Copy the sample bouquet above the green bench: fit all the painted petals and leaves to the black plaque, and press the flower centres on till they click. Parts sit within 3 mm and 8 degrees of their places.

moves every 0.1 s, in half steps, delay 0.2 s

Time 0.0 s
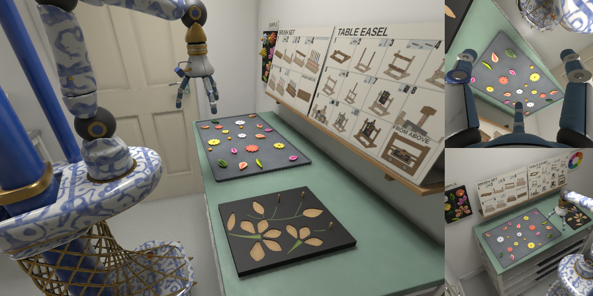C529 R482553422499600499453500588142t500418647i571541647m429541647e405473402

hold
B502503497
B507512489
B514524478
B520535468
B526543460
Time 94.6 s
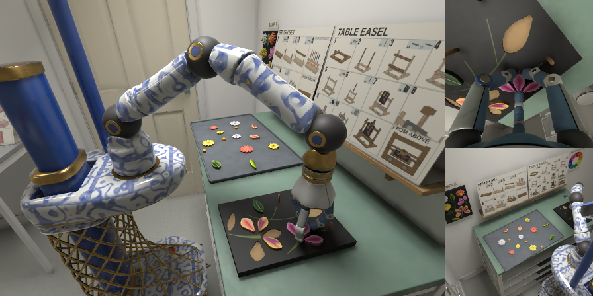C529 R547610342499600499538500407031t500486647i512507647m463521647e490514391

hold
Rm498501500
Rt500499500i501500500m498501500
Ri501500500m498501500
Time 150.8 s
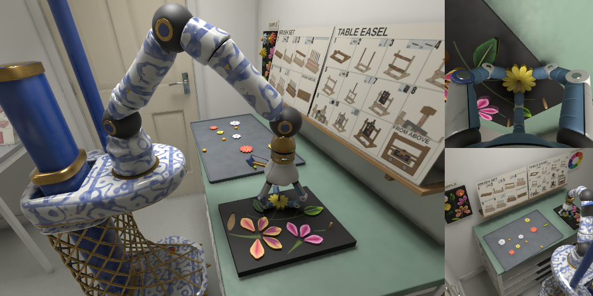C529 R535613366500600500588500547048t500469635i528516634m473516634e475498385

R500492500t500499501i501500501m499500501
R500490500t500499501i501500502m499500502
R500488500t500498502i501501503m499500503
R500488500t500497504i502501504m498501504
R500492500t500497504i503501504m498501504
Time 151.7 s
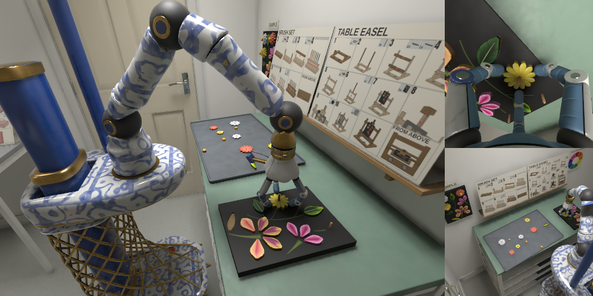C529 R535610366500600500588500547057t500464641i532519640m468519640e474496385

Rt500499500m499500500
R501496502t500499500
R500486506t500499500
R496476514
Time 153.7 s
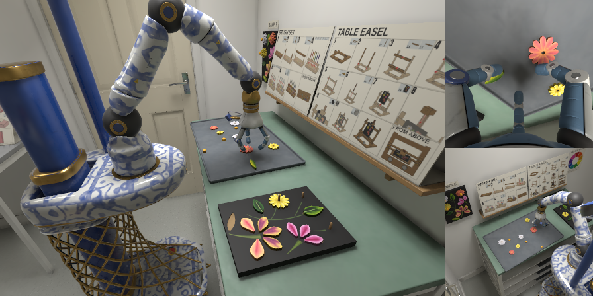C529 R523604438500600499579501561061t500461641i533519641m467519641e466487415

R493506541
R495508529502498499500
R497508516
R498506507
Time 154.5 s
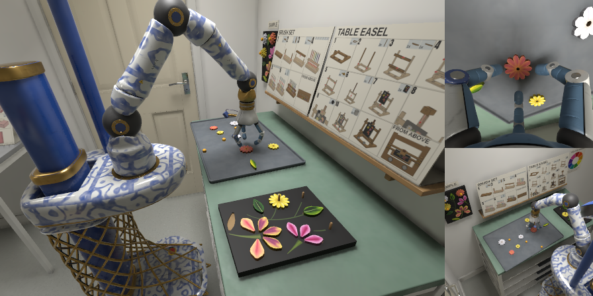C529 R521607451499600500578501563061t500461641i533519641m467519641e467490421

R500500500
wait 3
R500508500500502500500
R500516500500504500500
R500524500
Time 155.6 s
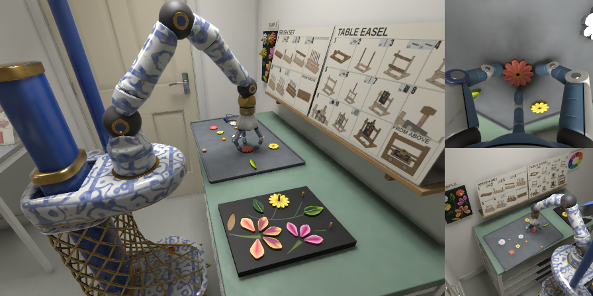C529 R521613451499600500579501562061t500461641i533519641m467519641e470492422

hold
hold
hold
R500504500t500504496i496498494m504498494
R500508500t500505494
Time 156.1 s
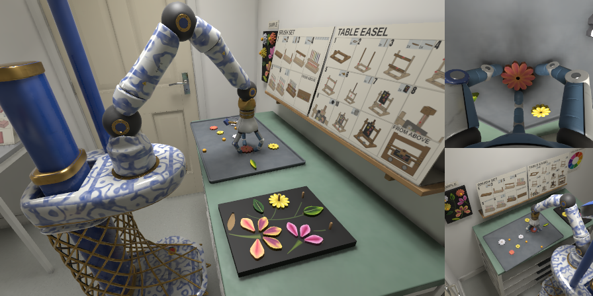C529 R521615451499600500579501562061t500461641i533519641m467519641e471493423

R500512500i497498494m504498494
R500510500t500501499i501500500m500501500
R500508500t500505502i492495498m508495498
Rt500513500i482489493m517489493
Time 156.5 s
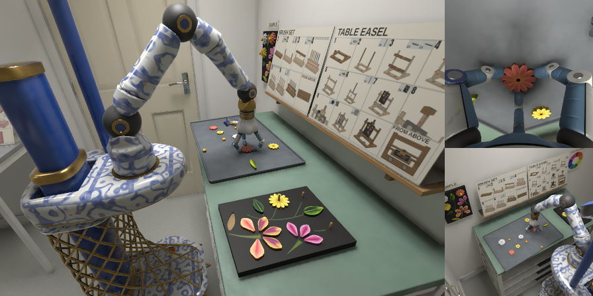C529 R521616451499600500579501562053t500465635i530518635m470517635e472494423

Rt500519496i476486487m523486487
Ri480487489m520487489
Rt500520494i483487489m518487489
Ri483487489m517487489
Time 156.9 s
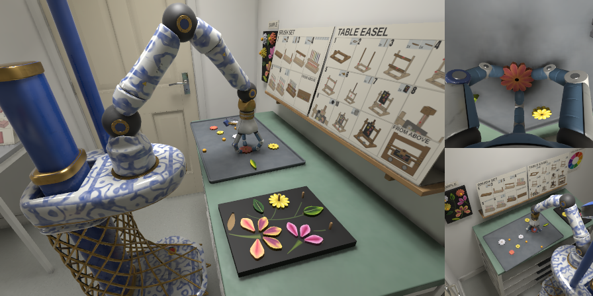C529 R521616450499600499579502562048t500464637i525517634m475516634e472494424

hold
hold
R503494501
R503476497499502498500
R505454485
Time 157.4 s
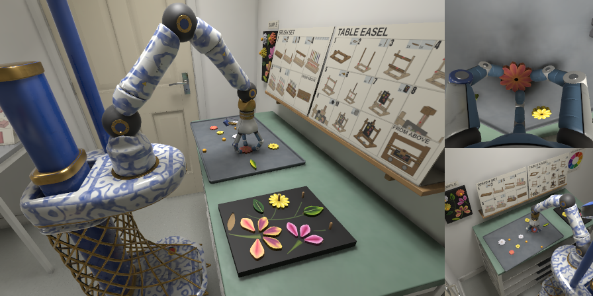C529 R521616450499600499579501562046t500464638i523516634m476516634e472494423

R509440471500502500500
R523448443500504500500
R532464415500506500500
R538480396500508500500
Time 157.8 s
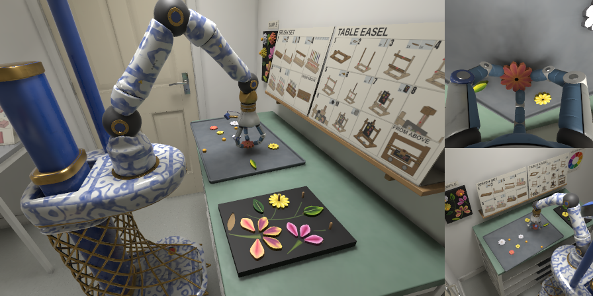C529 R523606446500600499580501560046t500465639i523517634m476516634e468490420

R541492388500508500500
R544500385500508500500
R544500385500508500500
R542500384498510501500
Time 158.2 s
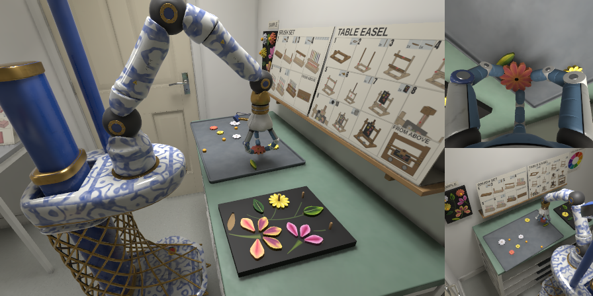C529 R531602423500600500583500556046t500465639i523517634m476516634e468489411

R542500385497510499500
R542500385499508498500
R544500383499508498500
R544500383499510498500
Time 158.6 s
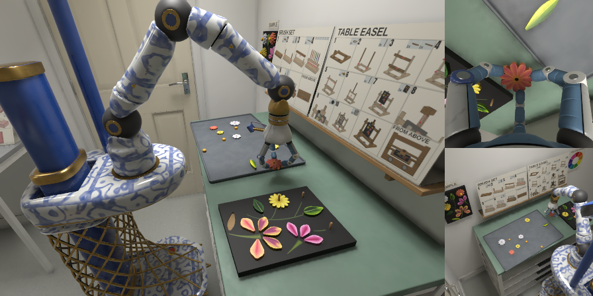C529 R541602398499600500587501550046t500465639i523517634m476516634e473492401

R541500388497508499500
R540498391498508501500t500521491i484486489m517487489
R539498393500508500500
R537500400499508498500
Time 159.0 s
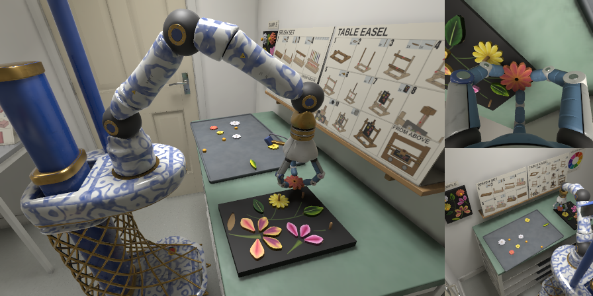C529 R550602372499600499590501544046t500465639i523517634m476516634e479500390

R533502412499506498500
R528502429499506498500
R523504439
R519506451497504499500
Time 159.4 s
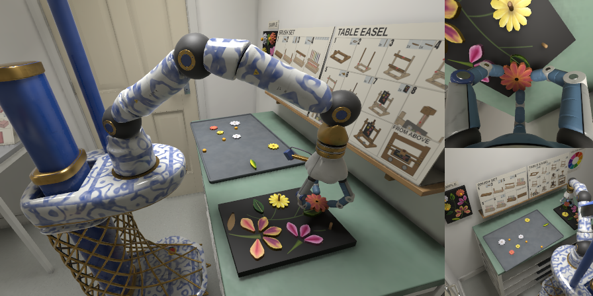C529 R558602351499600500592501539046t500465639i523517634m477517634e486512380

R515508465
R507508478499502498500
R503508490
R501506497
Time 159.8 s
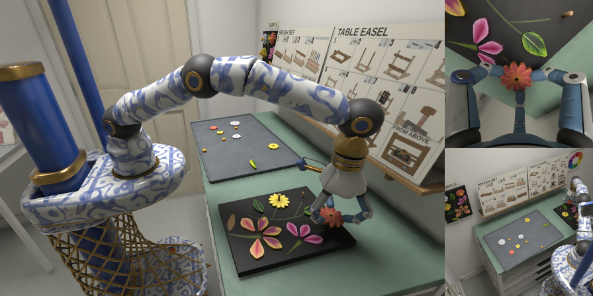C529 R562604342499600500593501537046t500465639i523517634m477517634e489522374

hold
R500502500
hold
hold
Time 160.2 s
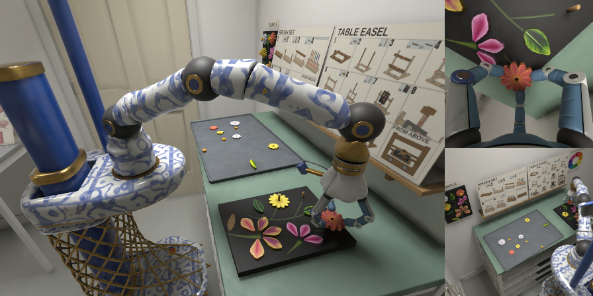C529 R562605341499600500593501537046t500465639i523517634m477517634e490523373

Ri484485489m517487490
hold
R500500500
hold
hold
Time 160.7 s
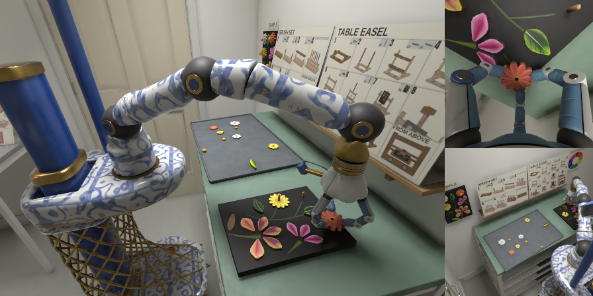C529 R562605341499600500593501537046t500465639i523517634m477517635e490523373

R501506504
R502512506
R503512503
R501508502
R500506500
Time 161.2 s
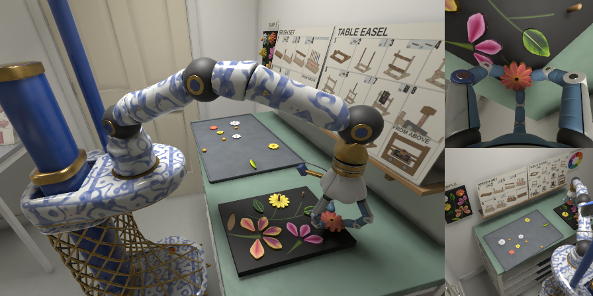C529 R562607342499600500593501537046t500465639i523517634m477517635e490524374

R500506500
hold
R500502500
hold
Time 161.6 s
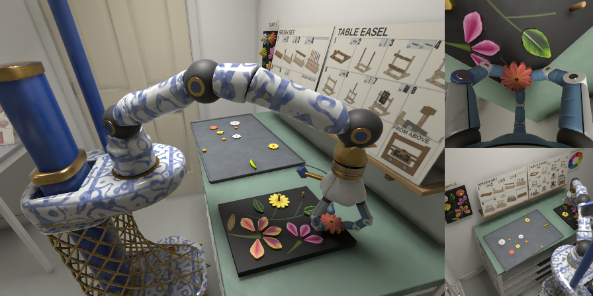C529 R563609342499600500593501537046t500465639i523517634m477517635e490525374

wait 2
R500508500
R500514500
R500516500
R500514500
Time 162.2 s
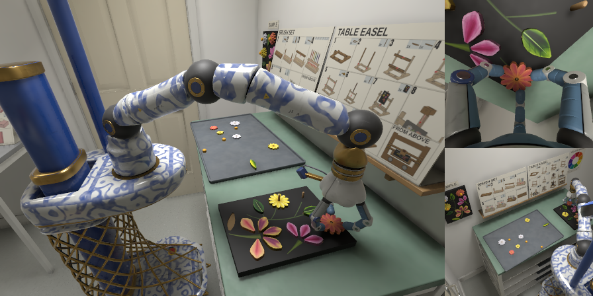C529 R563609342499600500593501537046t500465639i523517634m477517635e490525374

R500508500t500522490i484485489m516487490
hold
hold
Rt500517494i487489493m512490494
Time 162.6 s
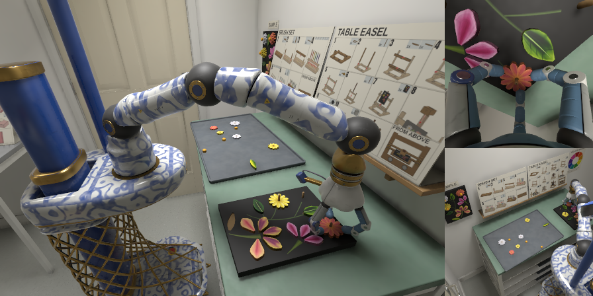C529 R563612342499600500593501537046t500465639i523517634m477517635e491526373

R500496500t500506498i496496498m504496498
R498492501t500499501i501500500m499500500
R500488500
R500486500t500498502i502501499m498501499
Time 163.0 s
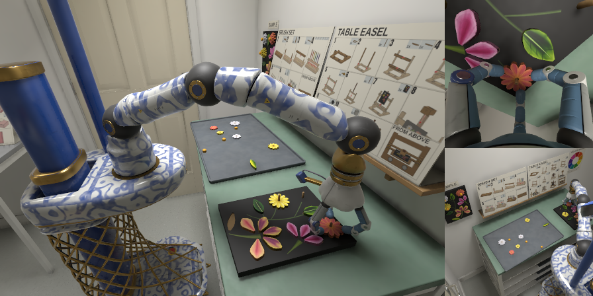C529 R563612342499600500593501537046t500465639i523517635m477517635e491526373

R500486500t500497503i503501499m497501499
R500490500t500494505i507503502m493503502
R500494500t500493506i510504508m489504508
Rt500497502i508502507m492502507
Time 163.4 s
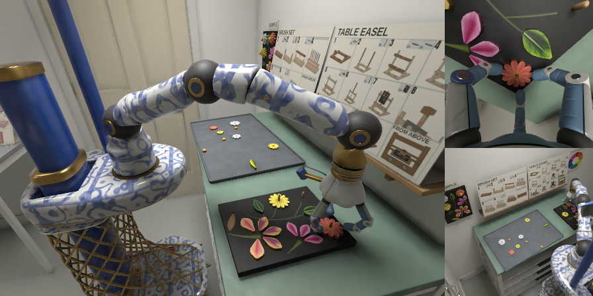C529 R563609342500600499593501537052t500461642i526518634m475518634e490525374

Rt500501498
Rt500504496i501499501
Rt500502498
R499498503t500504496i497497497m503498497
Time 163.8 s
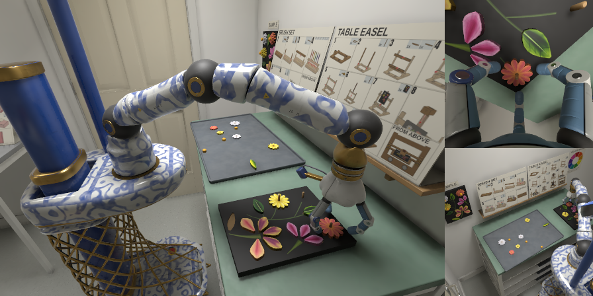C529 R563609342500600500593501537066t500458644i535521641m465521642e490525374

R497490510t500505495i497498499m503498499
R495482521t500508495i494496499m506496499
R487482543t500501499i499500500m500499500
R482488564t500500502i497498499m503498499
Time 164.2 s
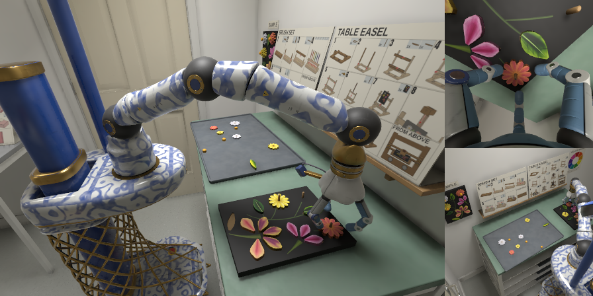C529 R562607343500600499593501537058t500464639i532519640m468519640e490524374

R479494584t500500502i496498498m504498498
R473498598t500498500i501501498m499500498
R471498610t500500499i501501500m499501500
R468498615t500499498i503502499m497502499
